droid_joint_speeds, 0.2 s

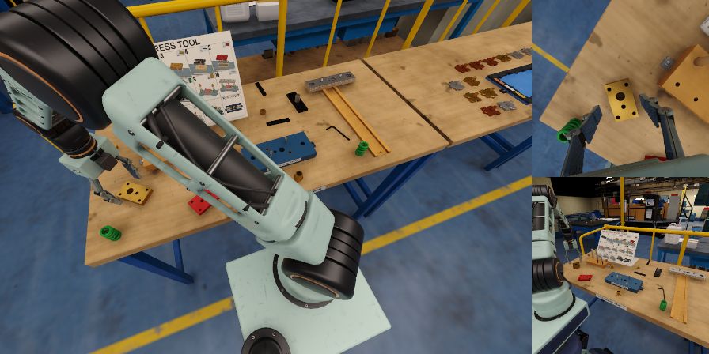R joints -47 43 -4 84 3 53 -9, 436 403 56, 0 1 -100, 79 -62 0, 84. Torso joints 383. Base. Camera -15 111 625, 50 -18 -85, -34 -94 0

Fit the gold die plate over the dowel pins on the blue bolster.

[0.00, 0.04, -0.01, 0.05, -0.03, -0.11, -0.03, 0.39, 0.000, 0.000, 0.000, 0.00]
